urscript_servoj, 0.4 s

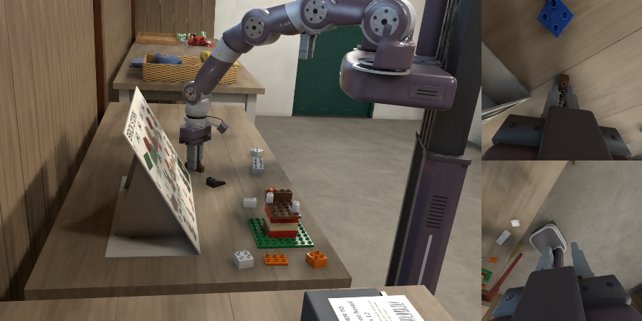R joints 38 -2 33 116 0 32 -19, 285 -363 323, 0 0 -100, -33 -94 0, 37. L joints -14 87 9 48 0 36 -5, 547 68 18, 0 0 -100, -33 -94 0, 14. Torso joints 800. Base. Camera 142 1306 525, 19 -92 -35, -97 -23 7
servoj([0.6602, -0.0293, 0.5835, 2.0302, 0.0030, 0.5500, -0.3229]) # right
rq_move(154) # right
servoj([-0.2433, 1.5139, 0.1628, 0.8370, -0.0023, 0.6269, -0.0948]) # left
rq_move(216) # left
set_torso([0.800])
set_base([0.000, 0.000, 0.0000])

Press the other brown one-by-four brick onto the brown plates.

servoj([0.6605, -0.0305, 0.5836, 2.0314, 0.0032, 0.5496, -0.3233]) # right
servoj([-0.2219, 1.3293, 0.2508, 1.0188, -0.0038, 0.5396, -0.0975]) # left
rq_move(254) # left
set_base([0.000, 0.000, -0.0001])
